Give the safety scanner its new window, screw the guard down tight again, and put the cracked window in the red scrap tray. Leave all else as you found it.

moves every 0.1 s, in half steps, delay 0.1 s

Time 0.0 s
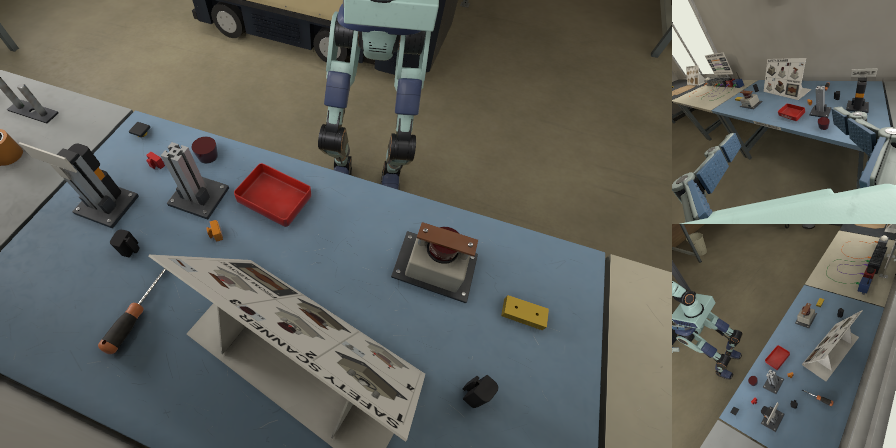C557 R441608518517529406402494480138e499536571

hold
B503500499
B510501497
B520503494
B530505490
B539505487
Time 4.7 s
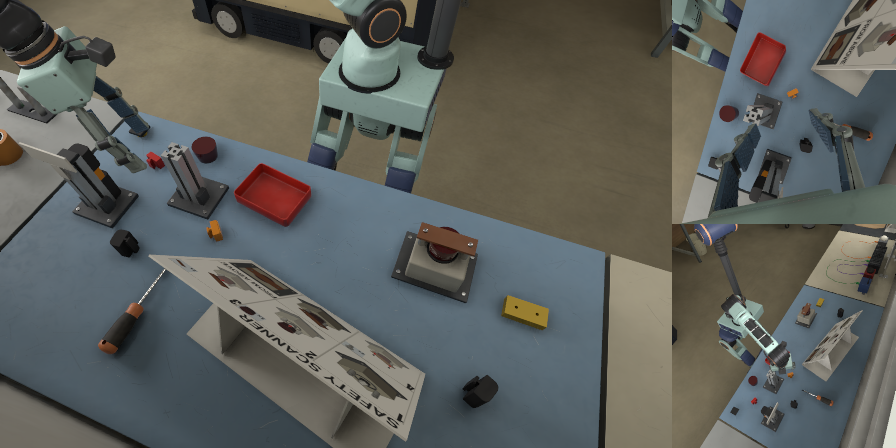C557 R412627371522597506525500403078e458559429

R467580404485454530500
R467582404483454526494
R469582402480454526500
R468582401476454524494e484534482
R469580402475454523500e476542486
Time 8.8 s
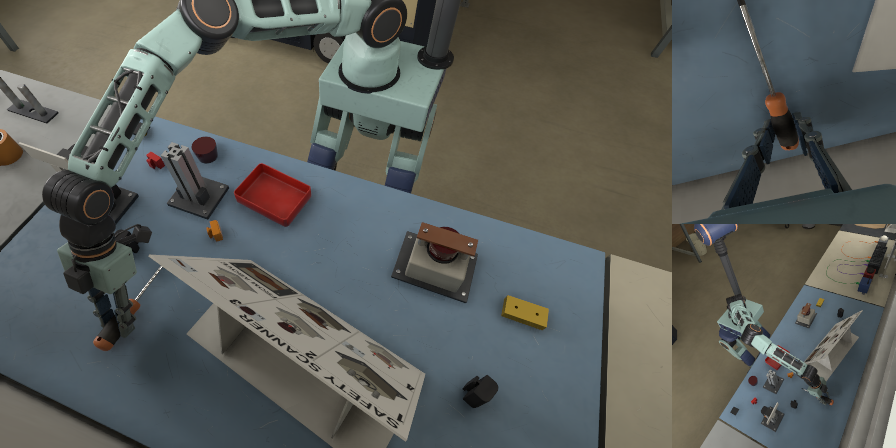C557 R395681316486593465593500462032e444594415

R558434561509490495500
R572436576513488494500
R578436583515486493500
R581438584515486493500
R581438587515486493500e529428563
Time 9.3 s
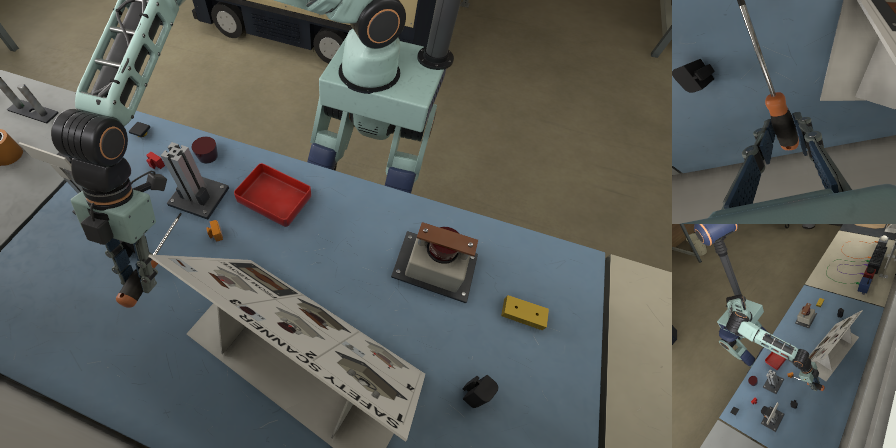C557 R410664332490595472595501470032e448572430

R580440582513486494500e534434560
R581440584515486496500e543436558
R587444582515484496500
R590450579513482494500
R596456580512480496500
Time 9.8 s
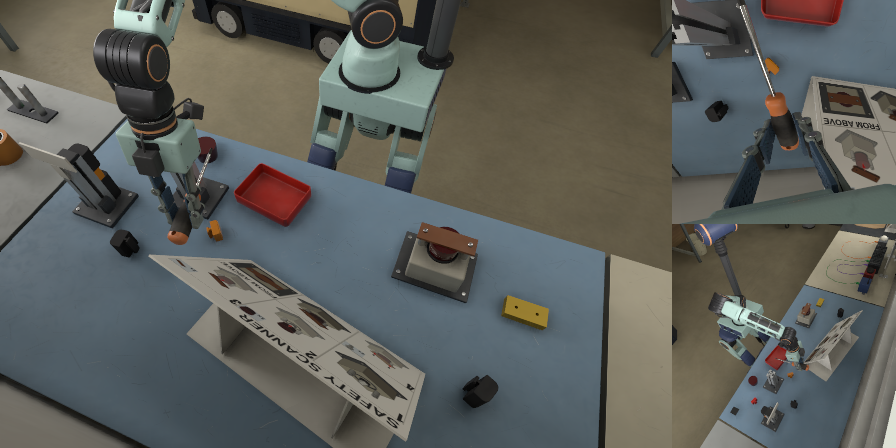C557 R432647354496598482599501483032e459552447

R601462576510476497500e566448555
R605470572509474498500e568456554
R608478570508472497500e572460553
R613486566506470498500e568470554
R615492562505470496500e546484558
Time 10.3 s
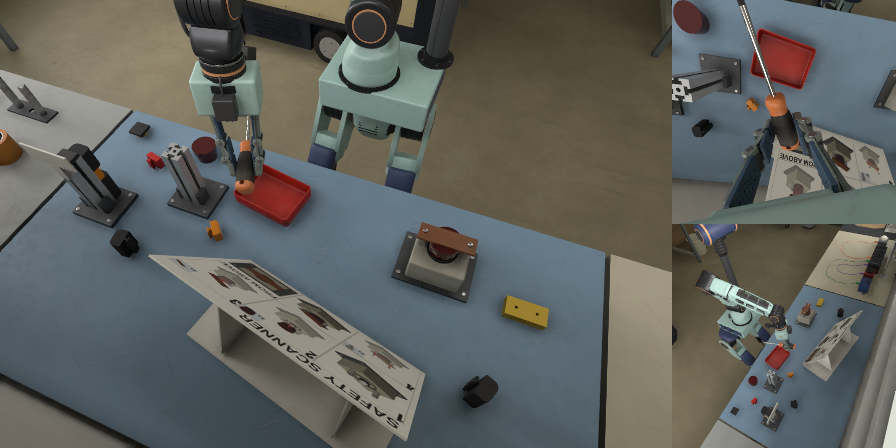C557 R460638375499599489600501505032e480537463

R617500558502464496500e515502564
R617506555501458494500
R615516547499450496500
R611528537496442495500
R594538523494436492500
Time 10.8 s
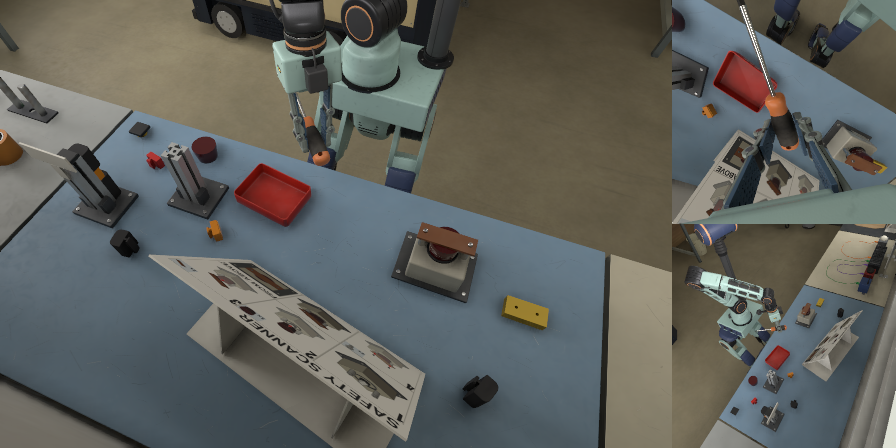C557 R491639390503599490591501540032e483538479

R576546509493434491500e448522482
R558552495493436488500e449520461
R546556487493436488500
R534558481493436488500
R530560479493436488500
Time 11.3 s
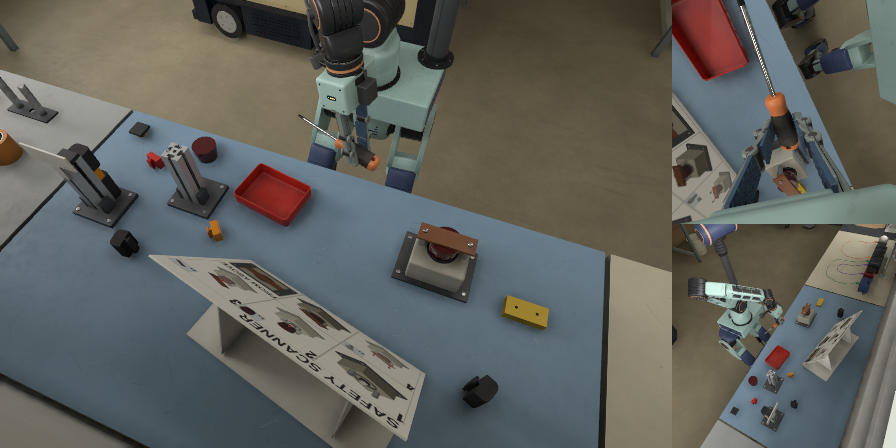C557 R510652392517598490553499585032e470544472

R528560478496438488500
R527560479496438488500
R525558480499440488500
R524556481499442488500
R522556483501450492500
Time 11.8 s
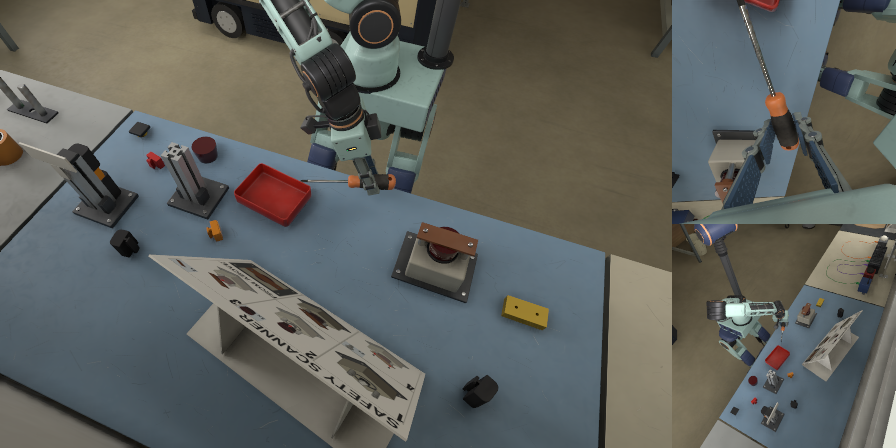C557 R517669386532595502496499600032e451560448

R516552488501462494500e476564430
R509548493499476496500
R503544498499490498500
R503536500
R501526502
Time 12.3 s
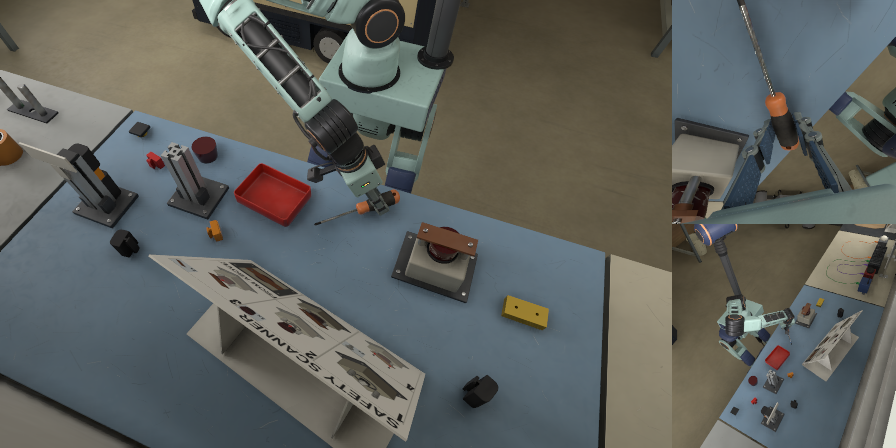C557 R521684384536592514465500594032e444576431

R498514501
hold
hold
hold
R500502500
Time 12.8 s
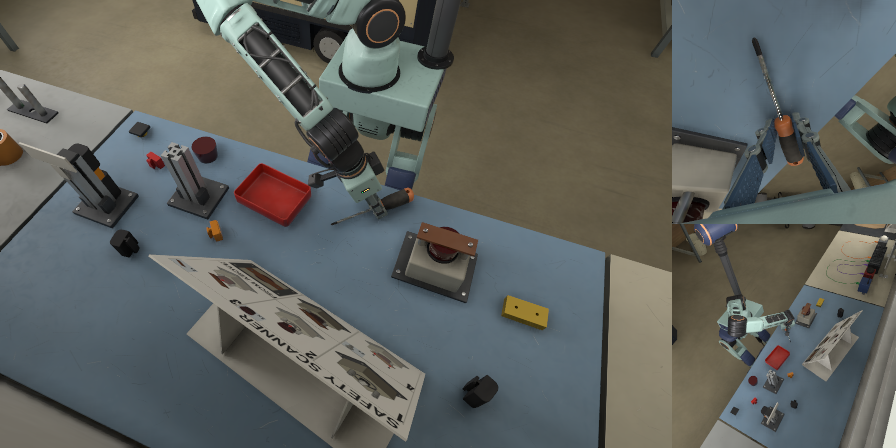C557 R521687384535593513465500594015e444577429

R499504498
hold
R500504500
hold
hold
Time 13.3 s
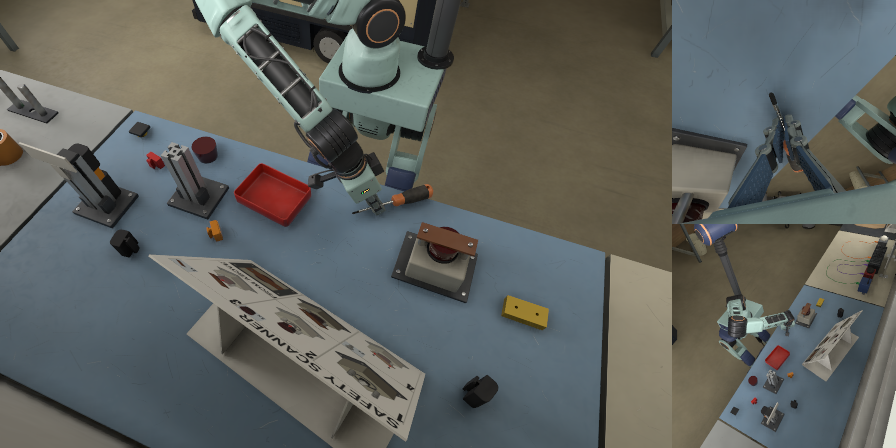C557 R521688384536592514465500594004e444578429

hold
R502502499498500501540
R502502499498500501540
R500502500501500502540
R501502502501500502540
R500504500500500500529
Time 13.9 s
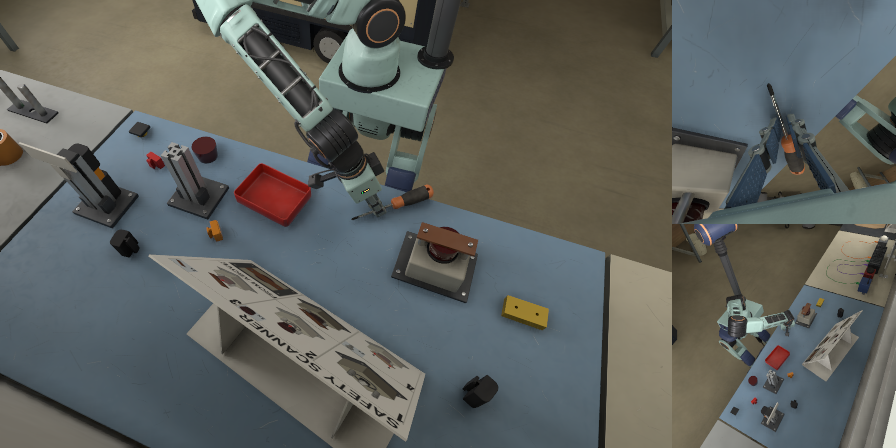C557 R521688384535593513465500594024e444578429

hold
hold
hold
R501502502498500507500
R504500502494500515500
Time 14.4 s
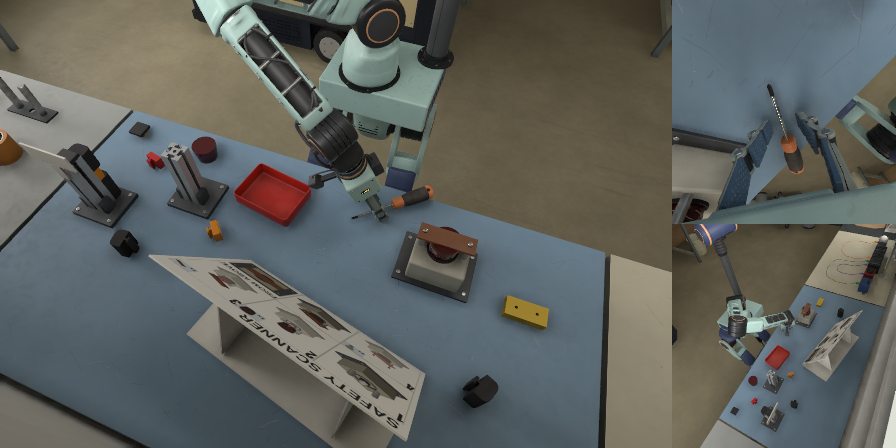C557 R521688384536592513465500594053e444578429

R510498503491500527500
R514496504485500540500
R515494506481500550500e639394447
R516492508480500556500e657412440
R514492504479500557500e648446432
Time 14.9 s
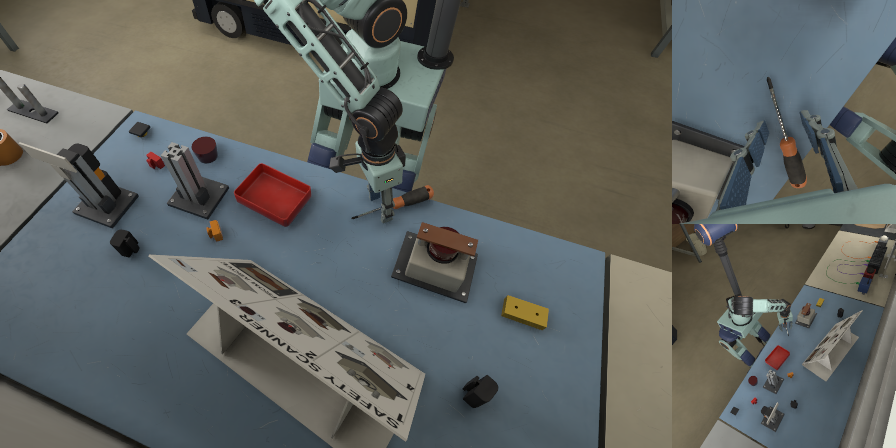C557 R524687385506600503465499594055e466557419

R508494501478500556500e636480427
R506498501480500552500
R503500500480500552500
R503502500479500554500
R504502502479500557500
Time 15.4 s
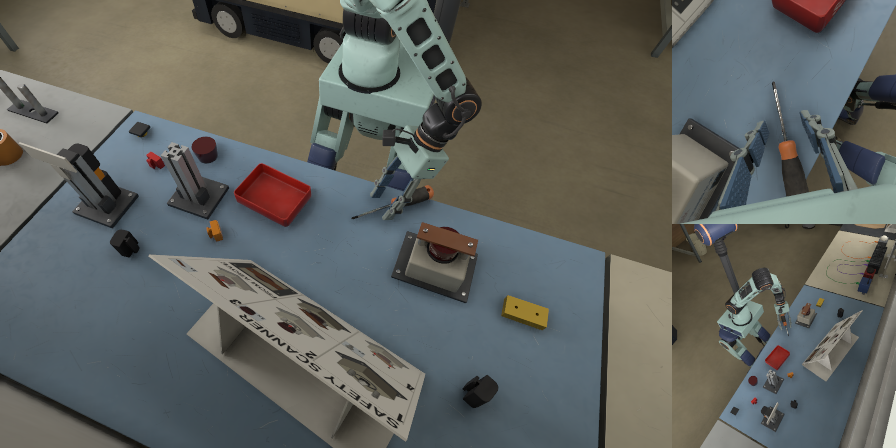C557 R525686385457589484465500594055e504554399

R504504502479502557500
R504506502479502554500
R502506503483500546500
R502504503487500535500e581576480
R500502503492500522500
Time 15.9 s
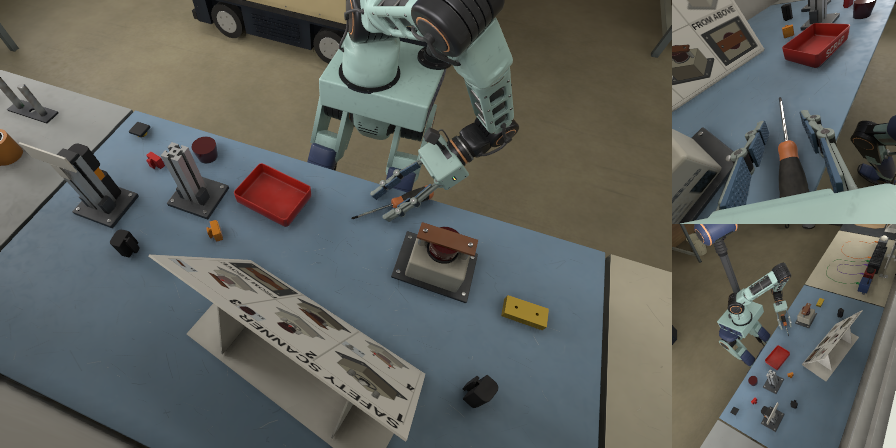C557 R526687385420552470465500594055e541576383

R498502501497500510500
hold
hold
hold
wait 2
R501502502
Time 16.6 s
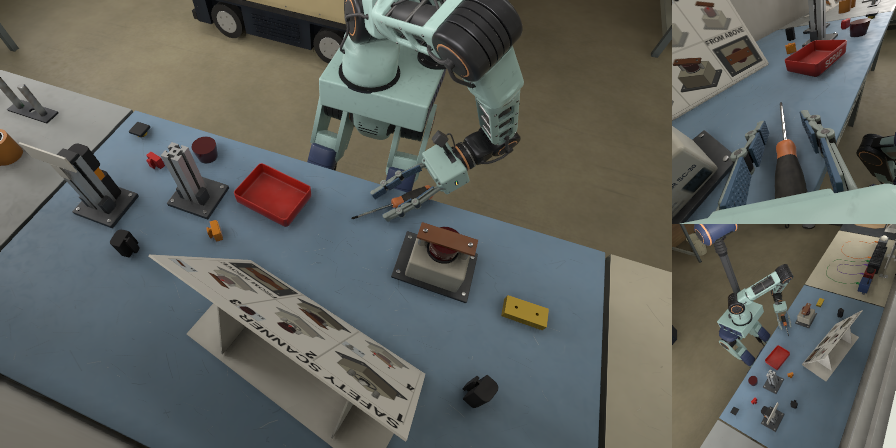C557 R526687386415543469465500594055e547583382

hold
hold
R501500502
R517500505
R534502511
R548502516
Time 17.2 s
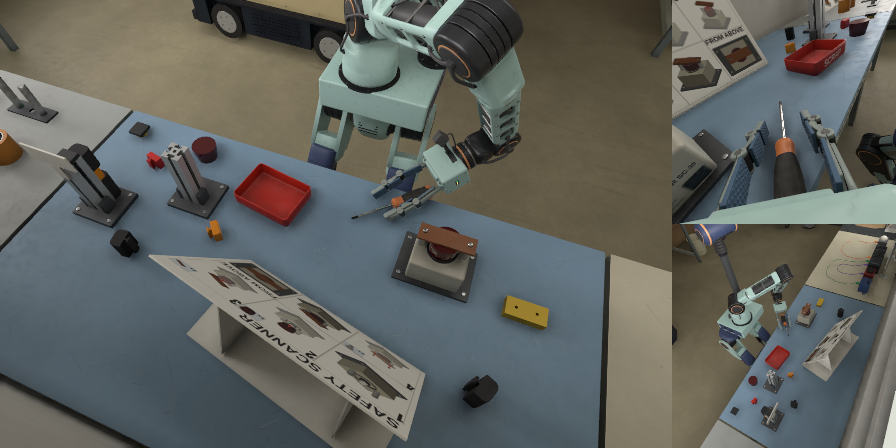C557 R528688386415543469466500594055e548583382

R554502516
R555502518500502500500
R552502518e541510516
R545502515e545498525
R536502510e539500523
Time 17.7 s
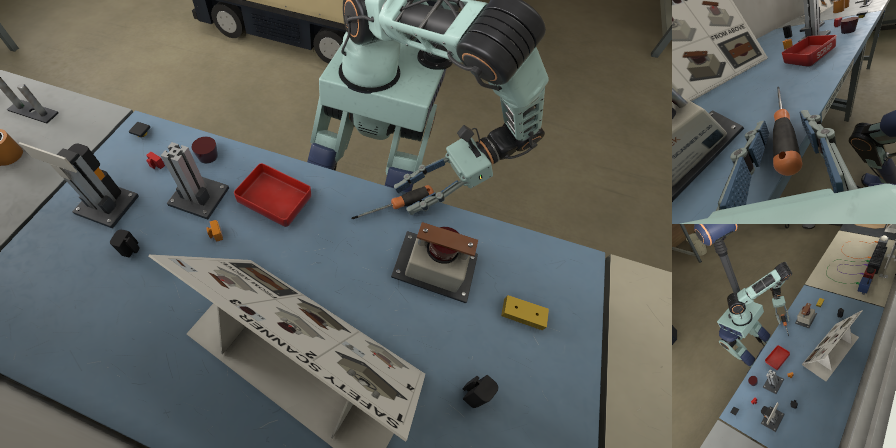C557 R542688391415542470466500594055e558587385

R522502505
hold
hold
hold
R500500500500500500460
R500500500500500500460
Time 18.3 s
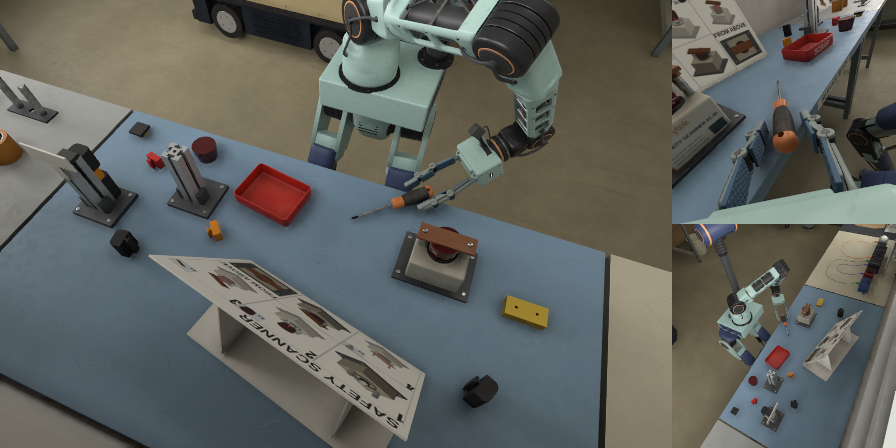C557 R547689392415543470466500594055e563587388

R500500500498500501460
R500500500500500500460
R500500500500500500462
hold
hold
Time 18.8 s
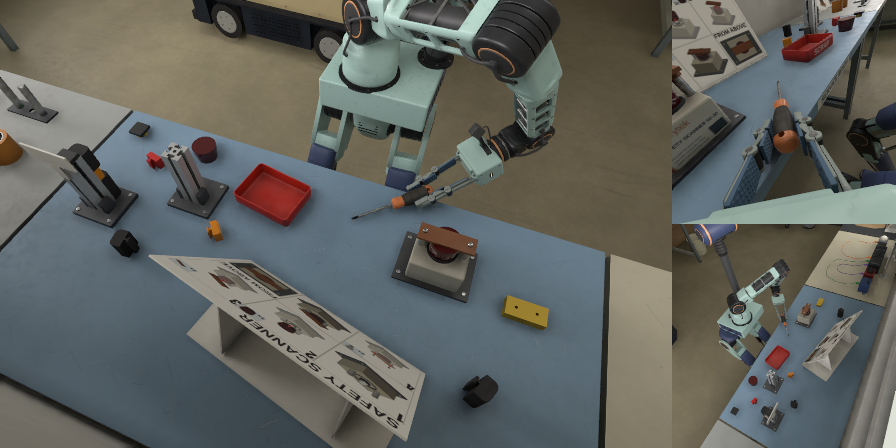C557 R547688392415542470466500594033e563587388

Re519480521
Re537464544
Re544458557
Re546464558
Re544470559
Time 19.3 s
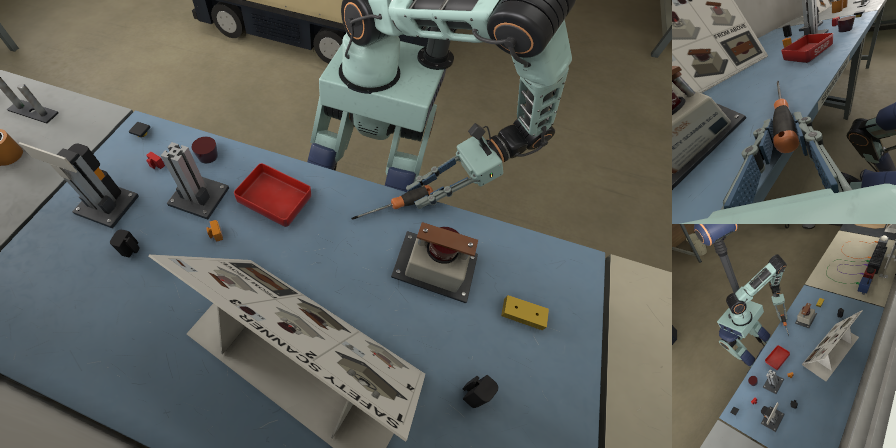C557 R547689392415542470467500594032e570581396

Re541474559
Re540480560
Re540484560
R500494500e533484558
R500474500e513470549
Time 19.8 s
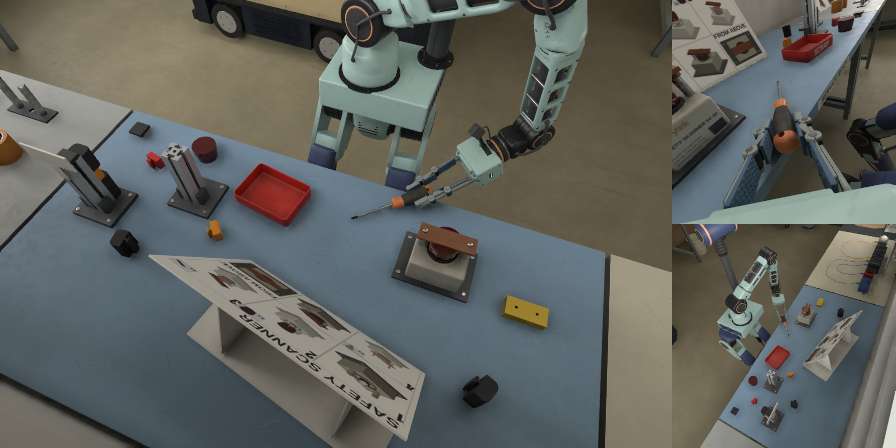C557 R547688392414542470467500594032e581575412

R504452499500502500500e488456530
R515436490502512496500e465448510
R528432478502524493500
R544434463503540488500
R554438450502554483500
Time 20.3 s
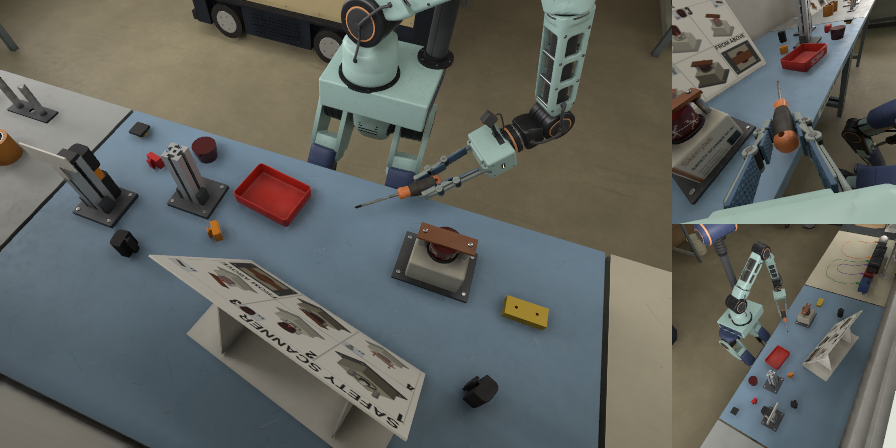C557 R550676390414546478475500597032e576563418

R549442446500560480500
R541442445498560478500
R529440449495560478500
R518442455492560481500
R510442461491562482500
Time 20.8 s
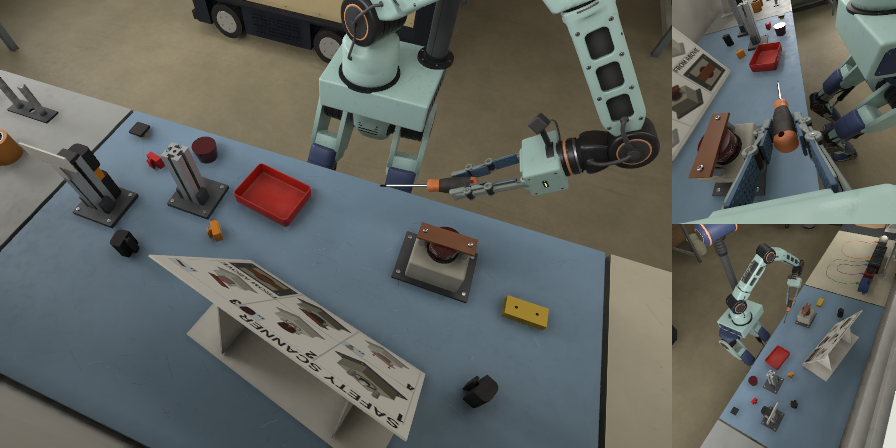C557 R563659376425563522529500596032e564561408

R502444470488562481500
R494444479486562483500
R489444489485560484500
R486444498482560486500
R482446509481560489500
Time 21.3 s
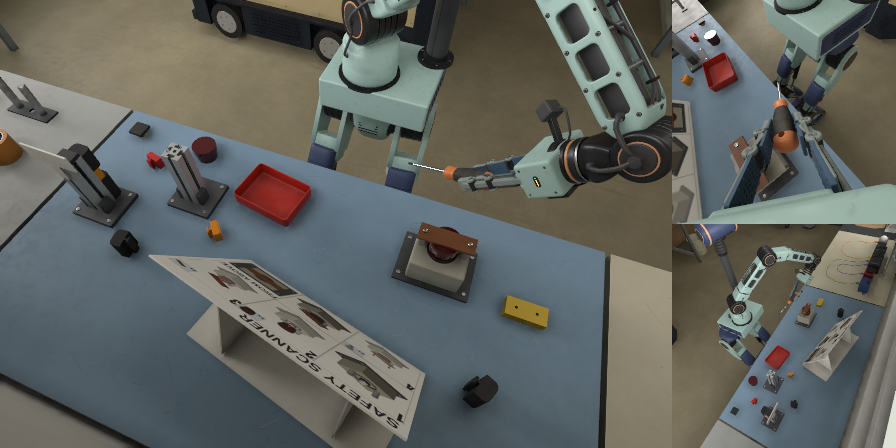C557 R563644369460578548577500564032e550554405

R480446516480562490500
R474450518481560492500
R468452520479562496500
R465458520479560499500
R464462518478560502500
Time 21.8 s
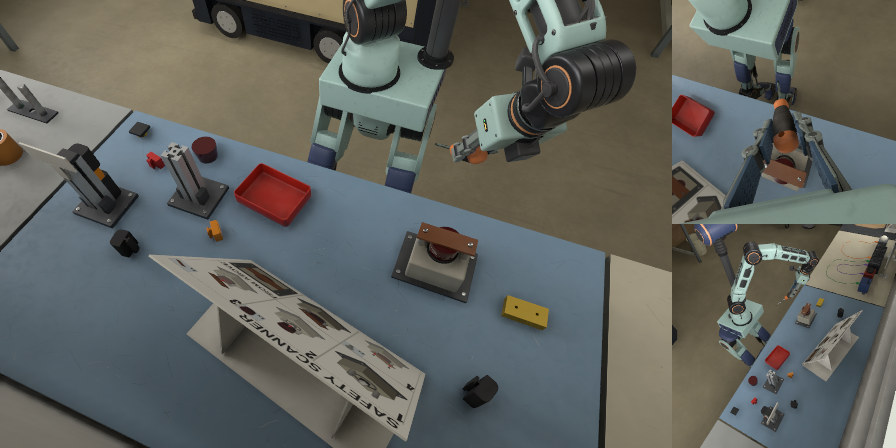C557 R556630373495589545599500511032e534539421

R462464517480560503500
R461468515479560506500
R459472509479560509500
R460476504480560510500
R462480497481560512500
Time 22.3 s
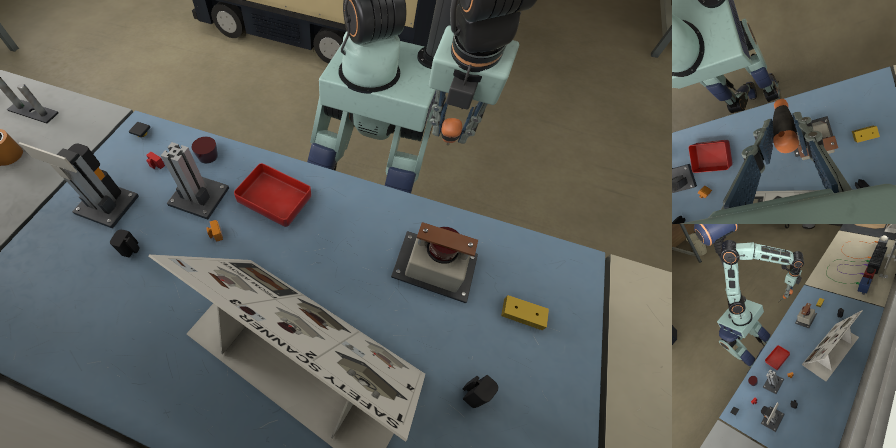C557 R546621377511597522589500455032e522530446

R469482493484560515500
R476484489485560517500
R483486485488560520500
R489486483490562520500
R498488478492560519500
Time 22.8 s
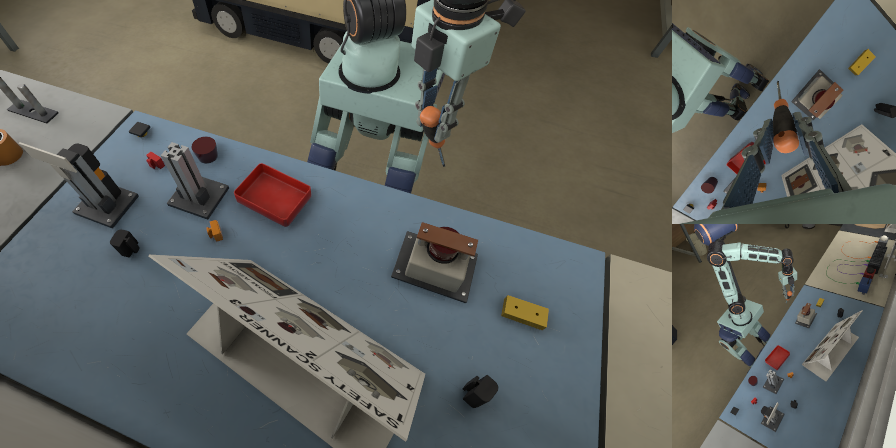C557 R538616375503600502550500413032e518529458

R503490472493560521500
R507492467496562521500
R511494459499562521500
R514496450500562523500
R515496445503560523500e555522408
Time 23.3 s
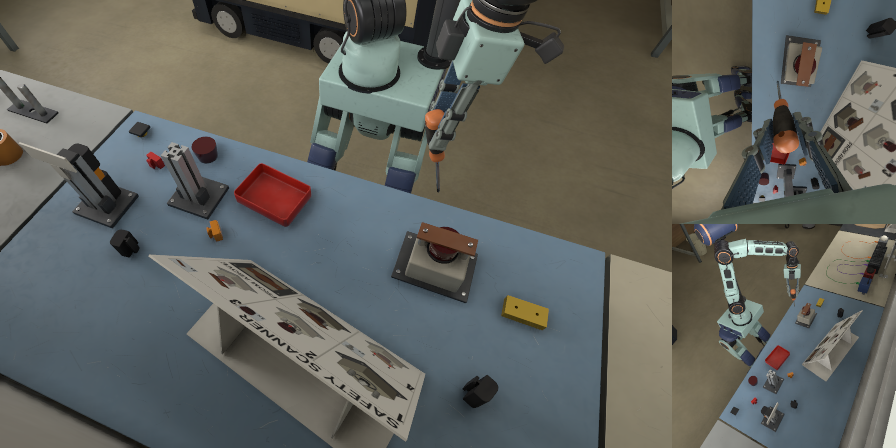C557 R539613367484599501495501400032e523529448

R511498443505554519500
R510500449505546516500
R503500459504534512500
R502500473502522506500
hold
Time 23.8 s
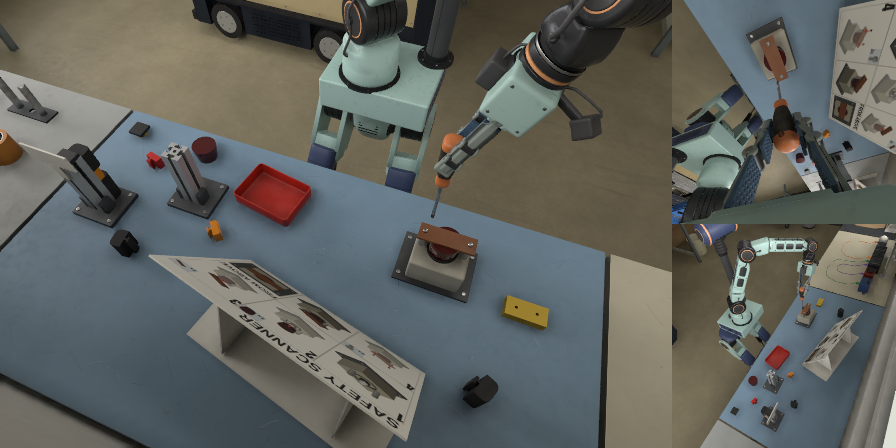C557 R542613353470594517450500413032e536537425

R500500497500502500500
hold
R500500500
R500504500
R498518497501500502500
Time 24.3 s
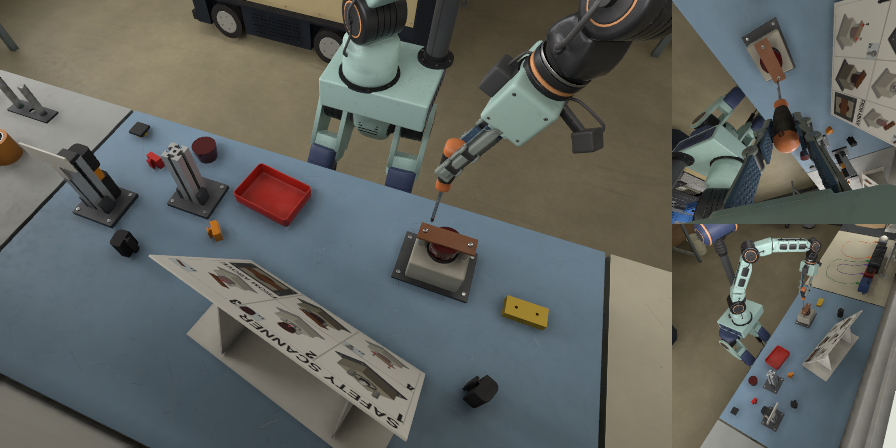C557 R542613352470594519446500416032e537539422

R496530495
R496530495501500502500
R497522500
R500516500
R500512500
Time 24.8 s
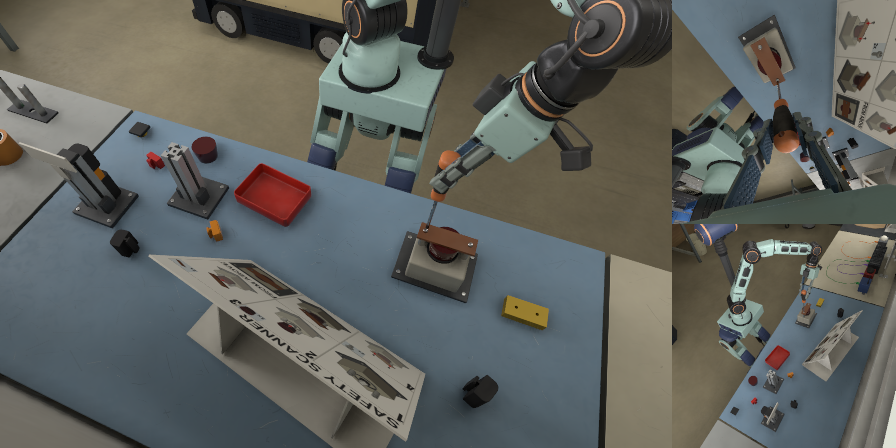C557 R541619351469593520446500416032e537540421

R500506500
hold
hold
R500506500494500492500
R500508500489500483500
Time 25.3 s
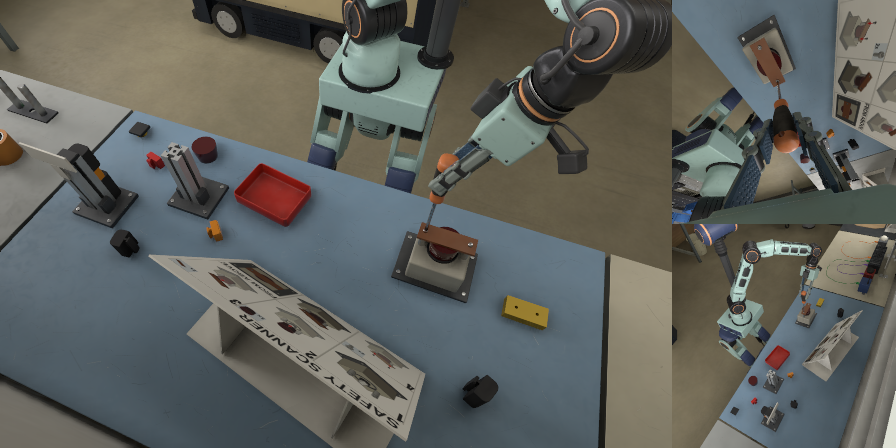C557 R541620351470593519446500416032e538540420

R500508500486500478500
R502508499486500476500
R502508499486500476500
R501508502486500476500
R500506500487500474500
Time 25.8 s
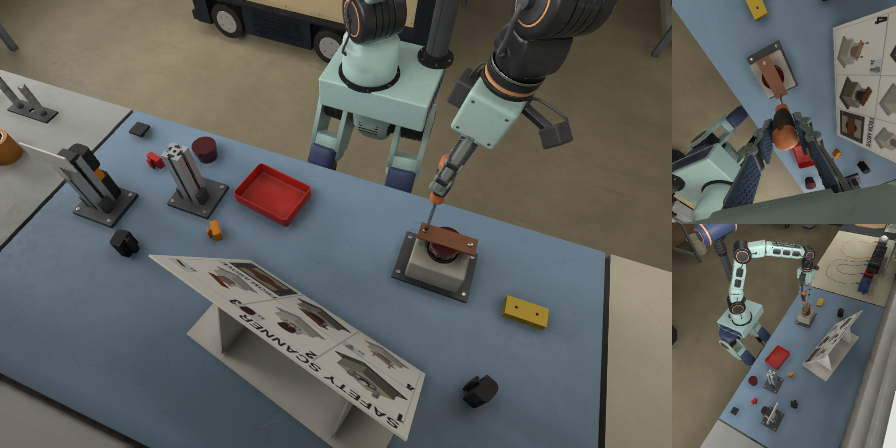C557 R541620351488599506446499416032e531534430

R500506500487500477500
hold
hold
hold
hold
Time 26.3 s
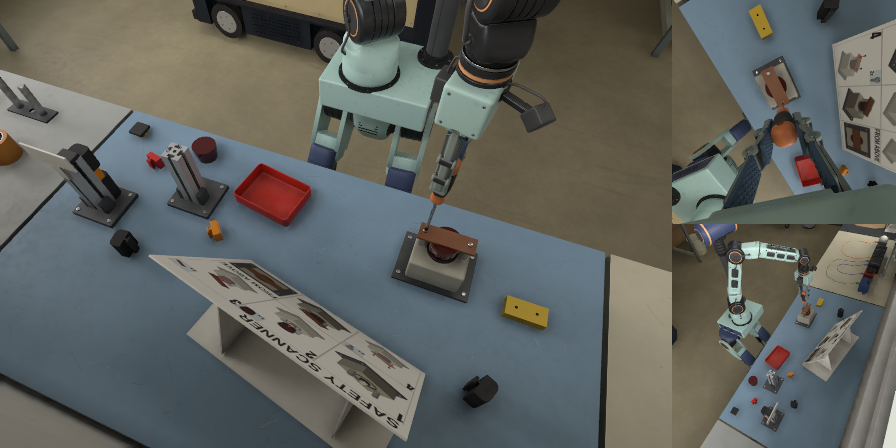C557 R540620351499600499447499416032e526532437

hold
R498504501
R499504498502492499500
R499504498502456499500
R499504498502416499500
R501504502500396500500
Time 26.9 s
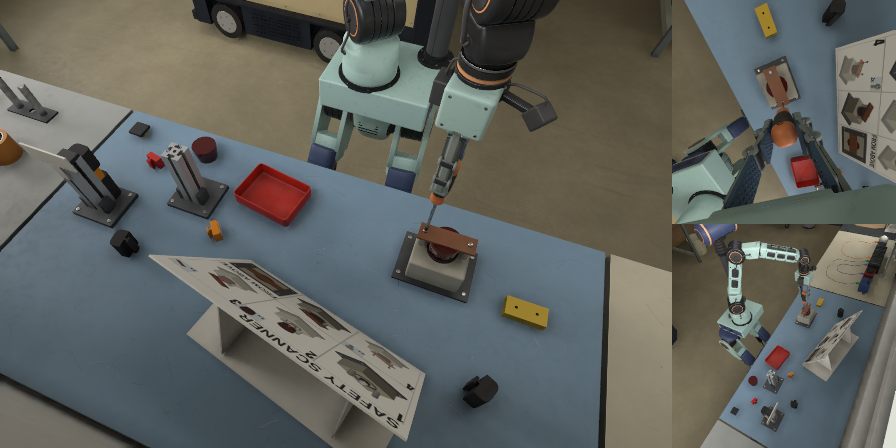C557 R540620351500600500459500409031e526532436

R504504499501392502500
R503504500501392502500
R501504502501390502500
R500504503500390500500
R501504502501392502500
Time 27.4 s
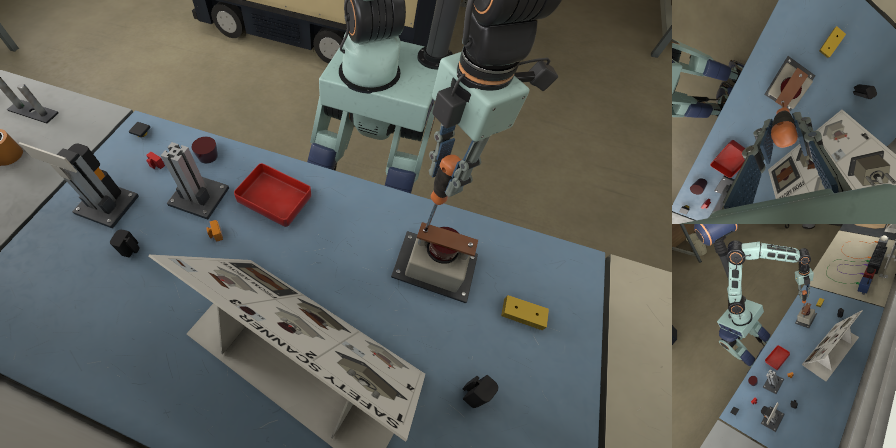C557 R541620351500600500554500416031e525532436

R500504503501392502500
R500504503501390502500
R498504501501390502500
R497504502501390502500
R497504502501392502500
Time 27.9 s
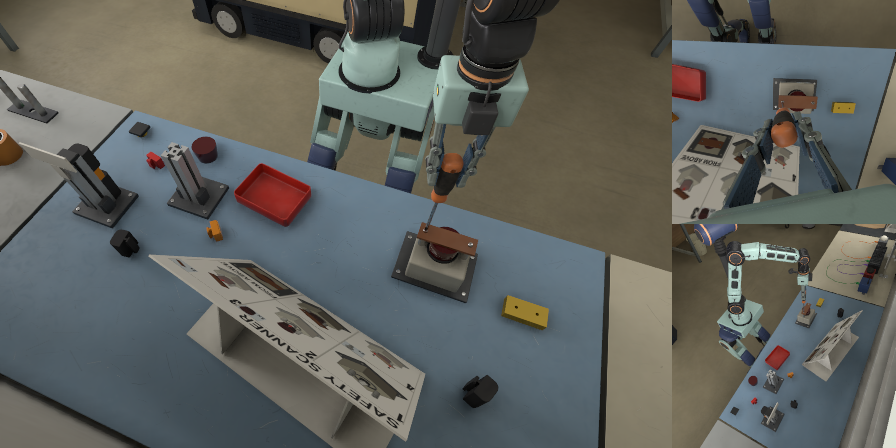C557 R541620352500600500600500502031e523532436

R498504504500392503500
R497504502500392503500
R494504499501390502500
R493504498501392502500
R496504501500392503500
